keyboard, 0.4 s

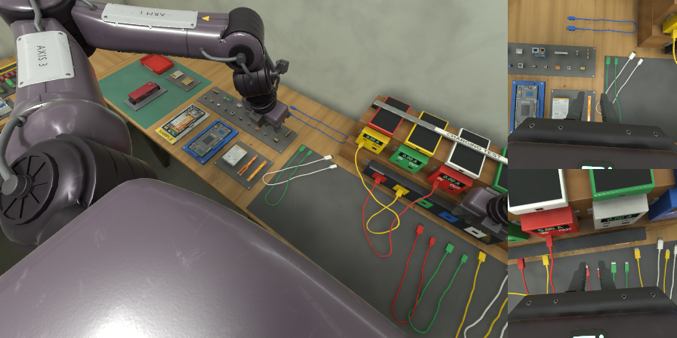R 533 526 182, 24 94 26, 73 0 -68, 22. L 51 459 425, 25 93 27, 75 -1 -67, 28. Base. Camera 1472, 0 85 52, 100 0 0

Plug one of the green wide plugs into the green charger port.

R> d22 f38 s53 e2 l1 z5 L> d1 s1
